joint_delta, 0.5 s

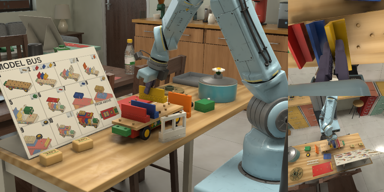R joints -54 24 -67 125 39 39 119, 493 4 140, 33 2 -94, 9 -100 1, 6. Torso joints 433. Camera -273 1010 485, 59 -76 -28, -79 -62 0

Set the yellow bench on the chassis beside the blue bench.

R531525529516564470493494
